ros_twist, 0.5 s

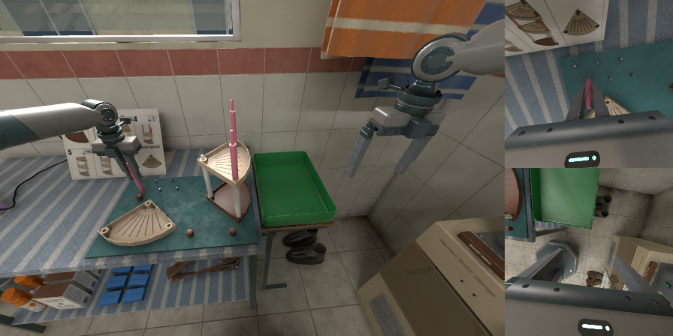R 476 -369 267, 0 0 -100, 0 -100 0, 128. L 700 403 100, 0 0 -100, 0 -100 0, 17. Base. Camera 140 -8 582, 76 -7 -64, -9 -100 0

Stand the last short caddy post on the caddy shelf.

right_twist: {linear: {x: 0.000, y: 0.000, z: 0.000}, angular: {x: 0.00, y: 0.00, z: 0.00}}
right_gripper: {position: 0.128}
left_twist: {linear: {x: -0.009, y: -0.034, z: 0.104}, angular: {x: 0.00, y: 0.00, z: 0.00}}
left_gripper: {position: 0.000}
cmd_vel: {linear: {x: 0.000, y: 0.000}, angular: {z: 0.000}}
